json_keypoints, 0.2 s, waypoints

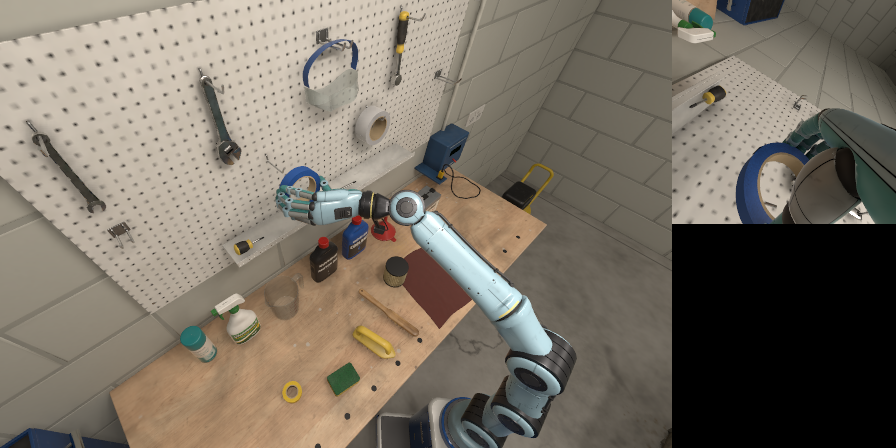R 621 608 588, 71 70 -10, -70 71 0, 104, tips 18 -8 148, 25 113 149, 5 115 149, -15 111 145, -33 108 129. Camera 70 495 1140, 64 3 -77, 6 -100 1
{"arm": {"points": [535.7, 524.2, 600.6, 664.3, 564.1, 588.6, 576.9, 652.3, 588.0], "thumb": [18.3, -8.0, 148.2], "index": [25.4, 113.5, 148.9], "middle": [4.8, 114.6, 149.0], "ring": [-14.6, 111.3, 144.8], "little": [-33.3, 108.2, 129.3]}}

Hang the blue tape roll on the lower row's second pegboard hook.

{"arm": {"points": [552.7, 542.0, 600.2, 675.9, 587.2, 588.1, 599.3, 664.6, 587.6], "thumb": [17.1, 10.0, 151.3], "index": [25.1, 102.8, 149.8], "middle": [4.5, 107.9, 149.0], "ring": [-14.0, 109.0, 144.9], "little": [-33.2, 108.2, 129.6]}}
